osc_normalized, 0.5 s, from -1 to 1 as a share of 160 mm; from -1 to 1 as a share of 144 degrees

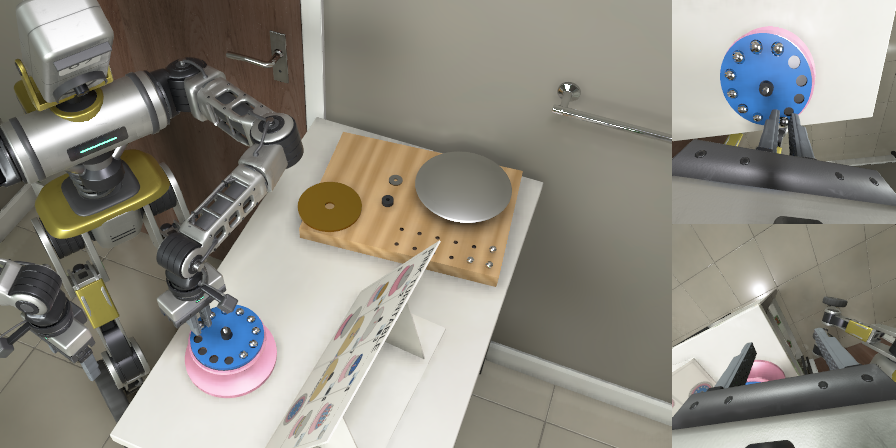R 443 -210 173, 0 0 -100, -93 -36 0, 82. L 471 9 128, 1 1 -100, 21 -98 -1, 14. Base. Camera 1226 -179 1307, -53 34 -77, 55 84 -1

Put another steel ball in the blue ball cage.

[0.000, 0.000, 0.000, 0.000, 0.000, 0.000, -0.50, -0.002, -0.048, -0.081, -0.002, 0.002, 0.000, 0.83, 0.000, 0.000, 0.000]
